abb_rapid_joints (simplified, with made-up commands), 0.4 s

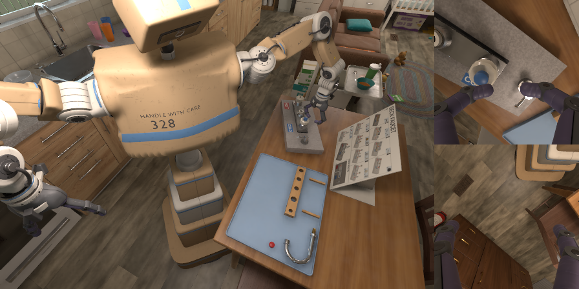R joints 150 49 -128 127 -77 35 69, 296 -336 1164, 0 0 -100, 0 100 0, 126, tips 0 -74 146, 0 74 147. L joints 57 116 -121 87 -29 17 -104, -27 684 891, 0 0 -100, 98 18 0, 32, tips 0 25 130, 0 -24 131. Torso joints 594. Base. Camera 595 -47 1663, -62 20 -76, 33 95 -2
T_ROB_R: MoveAbsJ [149.6,49.0,-128.3,126.6,-77.4,34.6,68.6], v10, fine, tool0;
T_ROB_R: g_MoveTo 126.1;
T_ROB_R: Set_thumb [0.0,-74.4,146.1];
T_ROB_R: Set_index [0.0,73.7,146.7];
T_ROB_L: MoveAbsJ [57.2,116.0,-121.0,86.6,-29.1,16.6,-103.5], v10, fine, tool0;
T_ROB_L: g_MoveTo 32.3;
T_ROB_L: Set_thumb [0.0,24.8,130.1];
T_ROB_L: Set_index [0.0,-24.1,130.8];
Set_torso [593.8];
Set_base [0.0,0.0,0.0];

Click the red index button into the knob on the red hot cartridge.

T_ROB_R: MoveAbsJ [149.6,49.0,-128.3,126.7,-77.3,34.5,68.7], v10, fine, tool0;
T_ROB_R: Set_index [0.0,73.6,146.8];
T_ROB_L: MoveAbsJ [58.9,111.5,-111.8,104.7,-37.9,-0.8,-87.1], v300, fine, tool0;
T_ROB_L: g_MoveTo 33.7;
T_ROB_L: Set_thumb [0.0,25.5,130.1];
T_ROB_L: Set_index [0.0,-24.9,130.8];
